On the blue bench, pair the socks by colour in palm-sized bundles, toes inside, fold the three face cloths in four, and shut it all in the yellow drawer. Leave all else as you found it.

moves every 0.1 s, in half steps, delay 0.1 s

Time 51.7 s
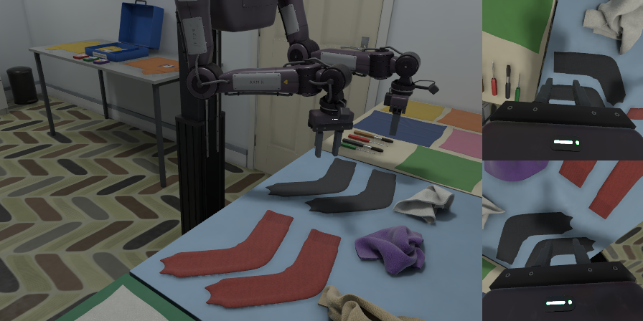C525 R560614502500600501402500481039e474569526 L624614548500600501458501409040e554565606

hold
hold
L496498501
hold
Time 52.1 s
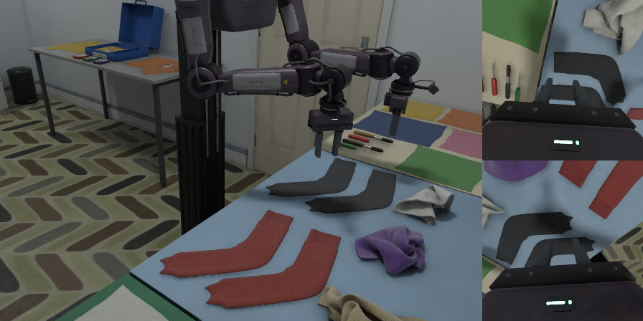C525 R560615502500600501402500480039e474569526 L624614548500600501458501409040e554565606

L497498502
hold
L498498501
R498502501 L498502501
R498512501e504512499 L498512501e502512496
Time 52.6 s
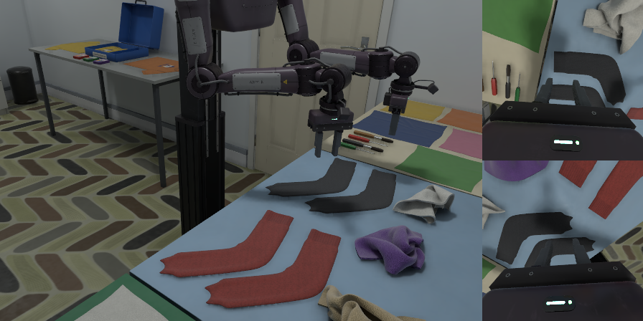C525 R560615502500600500402500480039e474569526 L624614548500600501458501409040e554565606

R498526501e503528498 L498526501e502528496
R498538501e504538499 L497538499e502538496
R497548499e504540502 L497546499e502540496
R497548499e504540502 L498546501e502540496
